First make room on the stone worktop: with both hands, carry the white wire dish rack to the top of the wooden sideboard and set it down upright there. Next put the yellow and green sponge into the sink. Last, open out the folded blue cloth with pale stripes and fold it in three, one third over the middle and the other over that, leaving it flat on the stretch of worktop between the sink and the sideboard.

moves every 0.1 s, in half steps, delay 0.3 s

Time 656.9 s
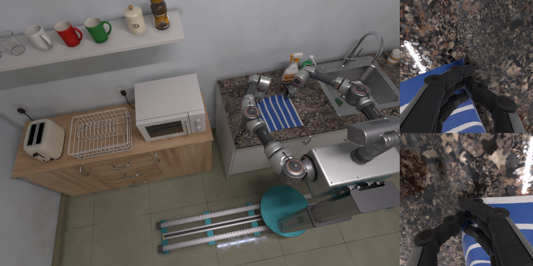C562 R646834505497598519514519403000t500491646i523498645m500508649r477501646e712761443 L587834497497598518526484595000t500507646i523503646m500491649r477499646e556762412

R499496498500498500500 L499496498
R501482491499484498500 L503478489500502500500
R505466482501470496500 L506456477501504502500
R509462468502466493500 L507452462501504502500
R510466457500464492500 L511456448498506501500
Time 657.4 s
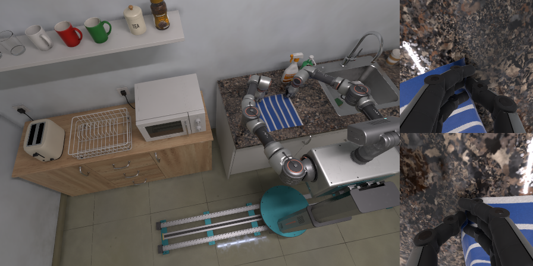C562 R646832504496598519519519404000t500491646i523498645m500508649r477501646e713760443 L588832496497598518527483595000t500507646i523503646m500491649r477499646e554761411

R512474450498462492500 L514468437496510501500
R514486443496464493500 L516478430494512502500
R515498439496464493500 L517496426494512500500
R515508439496464493500 L516510424492512500500
R512518444494468494500 L514524431492512500500
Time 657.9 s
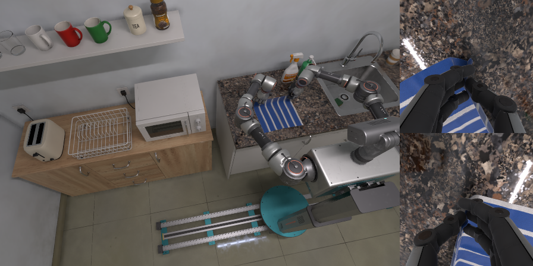C562 R649824492496598517552517416000t500491646i523498645m500508649r477501646e724755444 L591822481496598518534485593000t500507646i523503646m500491649r477499646e542754406

R511524453492472494500 L513534442492512500500
R509530460493474496500 L512542450492512500500
R507532469494478495500t500507497m500491496 L509542460494510500500t500493497i500499500
R505520482497488497500t500500499i500508502m500499498r500507501 L506526477496506499500t500501499i500491501m500501498r500493501
R502506493t500487499i500522502m500512498r500518501 Lt500515500i500483501m500488498r500482501
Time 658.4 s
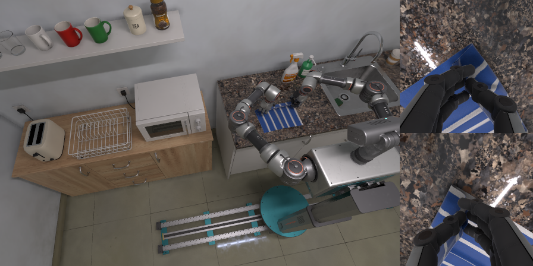C562 R652829477497599512575510435000t500491646i523498645m500508649r477501646e731757443 L595829463497599512544490589000t500507646i523503646m500491649r477499646e536757401

Rt500479500i500525501m500517498r500522501 Lt500519499i500472501m500478498r500478500
Rt500478500i500525500m500521499r500524500 Lt500521499i500478500m500481498r500476500
Lt500516499i500484500m500487499
Ri500510500 Li500489500
Rm500504500 Lt500506500
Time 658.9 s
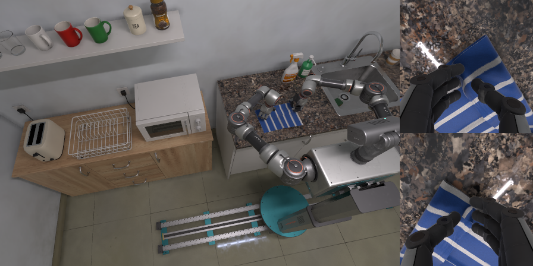C562 R653832475498599510579508439029t500475645i523521647m500522647r477521647e731758443 L595832460498599510547492588030t500522645i523479647m500475647r477479646e535759400

Li500496500
hold
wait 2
R495512506488496495500 L500480479498502499500t500498500i500501500m500501500r500501500
R497522505476492491500 L501462454496504499500t500495499i500503500m500502500r500503500
R515516487481494493500 L501470427493506498500t500498500i500501500m500501500r500501500
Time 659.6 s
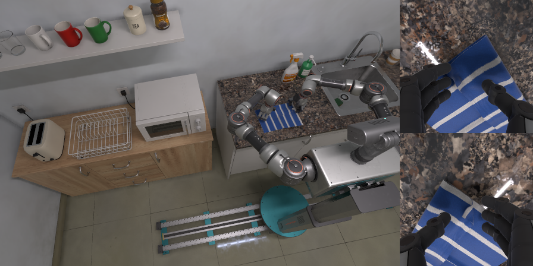C562 R653832475498599510579508439046t500467645i523531647m500531647r477531646e731758443 L595832460498599510547492588046t500533645i523469647m500469646r477469646e535759400

R537506470 L502488405489508497500t500501500
R549500462 L506494396487510498500e468494470
R550500464 L508496401489508499500e470494471
R529506479 L503498441493504498500e482500481
R507512496 L499502482496502499500e494502494
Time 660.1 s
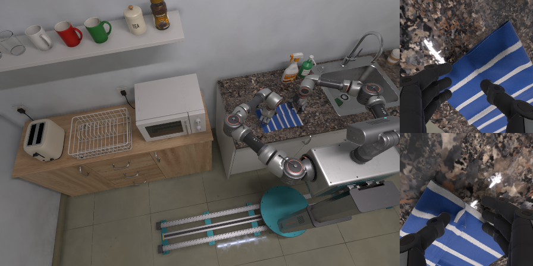C562 R658835471502600498581497442046t500467645i523531647m500531647r477531646e734760442 L595826442500600504551496586043t500531644i523470647m500471646r477471646e526756393

L498504499e503498503
R498498501t500501500i500499500m500499500
R500470492r500499500
R499444482
R495452449500496500500 L500500500
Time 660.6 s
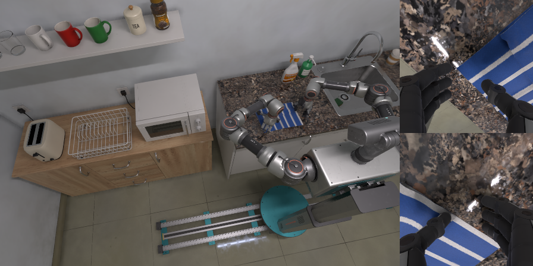C562 R663836467502600499581498442045t500468645i523531647m500531647r477531646e739760441 L596826431500600500554500584044t500532645i523470647m500471646r477471646e524755391

R489476417501494502500e512484498
R490488405501494502500e512486498
R491492409501494502500
R494496445501496502500
R497498482
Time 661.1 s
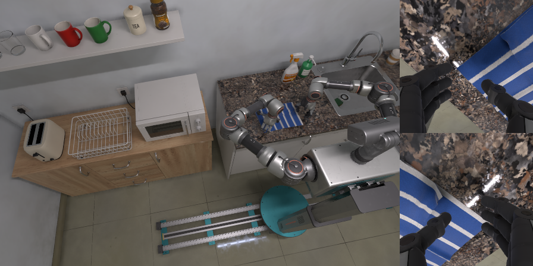C562 R661826454501600500583499444044t500468645i523530647m500530647r477530646e742755441 L596826431500600500554500584044t500532645i523470647m500471646r477471646e524755391

hold
hold
R501516502 L500516500
R501532502 L502530499
R501538502 L502536499
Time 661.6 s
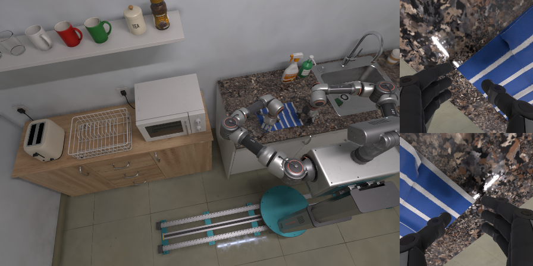C562 R660825444500600500584500446044t500468645i523530647m500530647r477530646e742754441 L596826431500600500554500584044t500532645i523470647m500471646r477471646e524755391

R501536504 L500536500
R501532502 L500534500
R500530500 L500528500
R500518500 L499516498
hold
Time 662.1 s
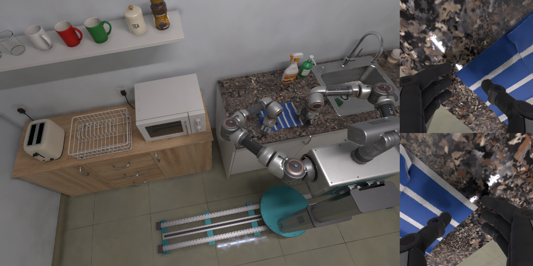C562 R660834445500600500584500446044t500468645i523530647m500530647r477530646e741759441 L596834431500600500554500584044t500532645i523470647m500471646r477471646e525760391

hold
Rt500503500i500497500m500497500r500498500 Lt500498500i500502500m500502500r500502500
Rt500505500i500495500m500495500r500495500 Lt500496500i500505500m500504500r500504500
Ri500495500 Lm500504500
Rt500505500i500495500m500495500r500495500 Lt500496500i500505500m500504500r500504500
Rt500505500i500495500m500495500r500495500 Lt500496500i500504500m500504500r500504500
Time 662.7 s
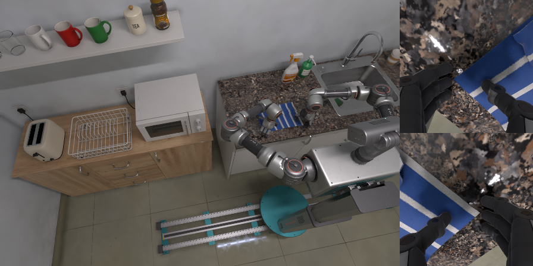C562 R660836444500600500584500446042t500469645i523528647m500529647r477528646e741760441 L596837431500600500554500584041t500531645i523472646m500472646r477472646e525761391

Rt500505500i500495500m500495500 Lt500496500i500504500m500504500r500504500
Rt500505500i500495500m500495500r500495500 Lt500496500i500504500m500504500r500504500
Rt500505500i500495500m500495500r500496500 Lt500496500i500504500m500504500r500504500
Rt500505500i500495500m500495500r500496500 Lt500496500i500504500m500504500r500504500
Rt500505500i500495500m500495500r500495500 Lt500496500i500504500m500504500r500504500
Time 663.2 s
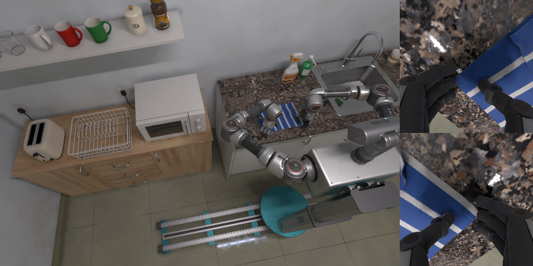C562 R660836444500600500584501446030t500475645i523521647m500522647r477521646e741760441 L596837431500600500554499584031t500526645i523478646m500478646r477478646e525761391

Rt500505500i500495500m500495500 L498504501t500496500i500504500m500504500r500504500
Rt500501500i500495500m500495500r500495500 Lt500496500i500504500m500504500r500504500
Ri500495500m500495500r500495500 L498504501498500501500t500498500i500504500m500504500r500504500
Ri500495500m500495500r500495500 Lt500501500i500504500m500504500r500504500
Ri500495500m500494500r500495500 Li500504500m500504500r500504500
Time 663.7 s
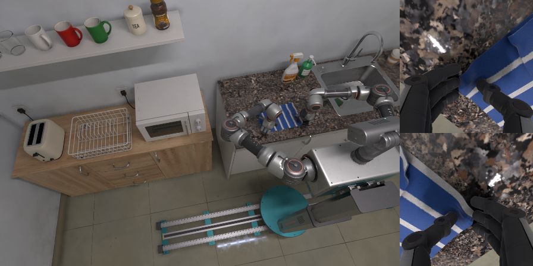C562 R660836444499600501584501446020t500478645i523514647m500515647r477515646e741760441 L596837431501600501554499584023t500524645i523484646m500484646r477484646e525761391

Ri500494500m500494500r500495500 Li500504500m500504500r500504500
Ri500494500m500494500r500495500 Li500504500m500504500r500504500
Ri500494500m500494500r500495500 Li500504500m500504500r500504500
Ri500494500m500494500r500495500 Li500505500m500504500r500504500
Rm500494500r500495500 Li500505500m500504500r500504500
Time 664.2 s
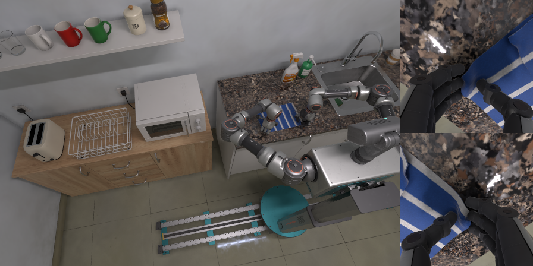C562 R660836444499600501584501446013t500477645i523506647m500507647r477508647e741760441 L596837431501600500554499584018t500524645i523489646m500489646r477489646e525761391

Ri500499500m500499500r500499500 Li500505500m500505500r500504500
Rt500506499i500498499m500498499r500499499 Li500505500m500505500r500505500
Rt500509498i500496498m500497498r500498499 Li500505500m500505500r500505500
Li500504500m500505500r500505500
Rt500507498r500498499 Lt500497500i500501500m500501500r500500499
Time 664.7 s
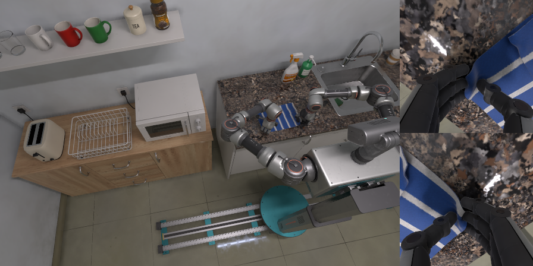C562 R660836444499600501584501446007t500477645i523501647m500502647r477503646e741760441 L596837431501600500554499584012t500525645i523496647m500495647r477495647e525761391

Rt500506498m500498499r500498499 Lt500493499i500502499m500502499r500501499
Lt500492499r500501499
Lt500493498i500502499
Lt500494498m500502499r500502499
Li500502499
Lt500496499
Lr500501500
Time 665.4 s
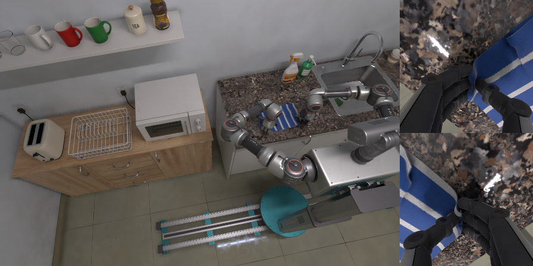C562 R660837444499600500584501446001t500482644i523498645m500500646r477500645e741761441 L597837431501600500554499584002t500520644i523501646m500500646r477500645e525761391

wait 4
R500484506499508498500 L495482506498494501500
R498466513498514499500 L495464512498486501500
R496456516499516498500 L496456516501484502500
R498458513500516500500i500499500m500497499 L498458515500486500500t500497499
R498474507 L499472509500490500500
R499492504500502500500 L499492502
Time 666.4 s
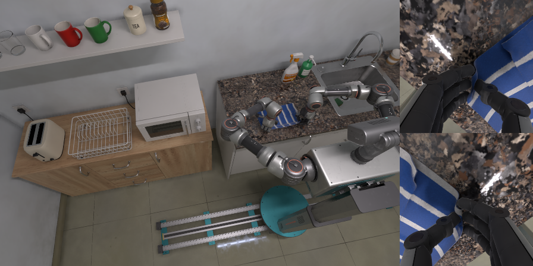C562 R660832446500600500580500440001t500482644i523498645m500501646r477500645e741758441 L596832433500600500549500587001t500519643i523502645m500500646r477501645e525758392

hold
R500500500t500504499 Lr500501500
hold
hold
Rr500499500
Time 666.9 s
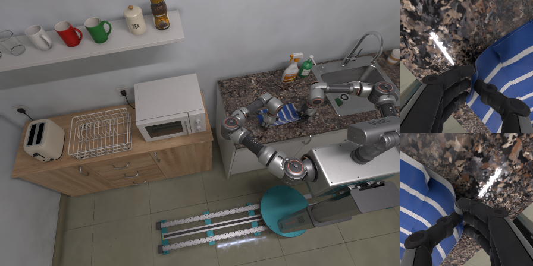C562 R659827448500600500577500436001t500483644i523497645m500501646r477500645e741756441 L596827435500600500543500590001t500519643i523502645m500500646r477501645e525756392

hold
L499502498
Rm500496499
L500500500
Rt500504499
hold
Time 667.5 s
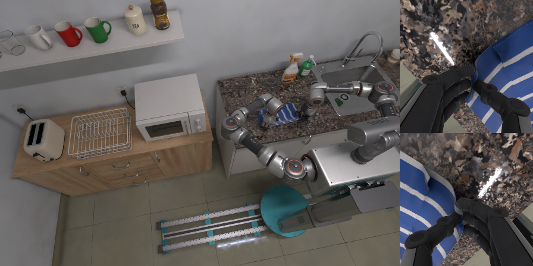C562 R659827448500600500577500436000t500483644i523497645m500501647r477499645e741756441 L596827434500600500544500590001t500519643i523502645m500500646r477502645e525757392

hold
R495488516500516500500m500495498r500499500 L496488516500484500500m500502499
R491476532500532500500 L493474531500468500500
R491472538500538500500 L493472538500464500500
R491476540500538500500t500505499 L493474538500464500500
R491482540499538498500 L493482540498464501500
R490490543499536498500 L492490542498462501500
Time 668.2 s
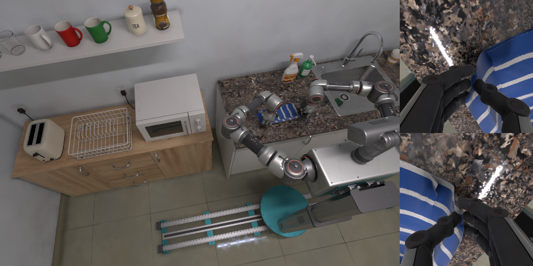C562 R658823453500600500563500422000t500483644i523497645m500501647r477498645e739754442 L595823440500600500526500597001t500518643i523502645m500500646r477502645e526755393

R489502547497536497500t500505498 L489502545496462501500
R490512549495536497500r500499500 L489512547494464500500
R490520549493536498500 L489520547494466500500
R491522547493536498500 L489522545494466500500
R491526540495532497500 L489526539494468500500
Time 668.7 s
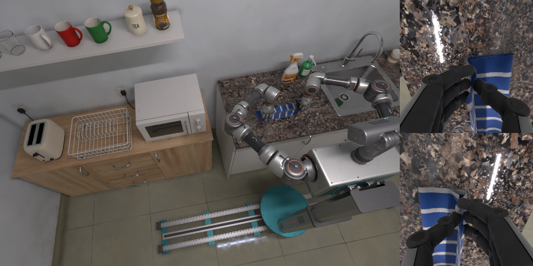C562 R655821466501600496532496405000t500484644i523497645m500502647r477498645e733755443 L592821452501600496490504599001t500518643i523502645m500500646r477502645e531755398

R493530533497528497500 L491530532496472501500
R495532531499526496500 L492534528497472503500
R496532526499524496500 L493532525497474503500
R498520515499516498500t500502499i500506501m500501499r500505501 L496520516498486501500t500499500i500495501m500497500r500495501
R500506506t500497500i500513501m500511499r500514501 L497506505500496500500t500502501i500485502m500487501r500485502
